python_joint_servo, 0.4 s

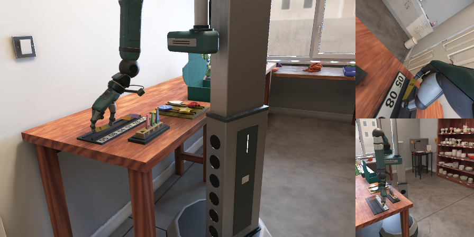R joints -87 63 110 -34 -23, 90 528 54, 25 10 -96, -26 96 3, 41, tips 15 8 124, 15 83 125, 7 44 69. Torso joints 858. Base. Camera -821 844 384, 77 -56 -32, -60 -80 -3
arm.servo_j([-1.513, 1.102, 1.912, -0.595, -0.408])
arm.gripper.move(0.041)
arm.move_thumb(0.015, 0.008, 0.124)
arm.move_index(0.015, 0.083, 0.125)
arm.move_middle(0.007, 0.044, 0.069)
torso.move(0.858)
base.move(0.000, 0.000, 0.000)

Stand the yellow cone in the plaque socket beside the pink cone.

arm.servo_j([-1.444, 1.071, 1.871, -0.477, -0.092])
arm.gripper.move(0.026)
arm.move_thumb(0.015, 0.012, 0.124)
arm.move_index(0.015, 0.079, 0.125)
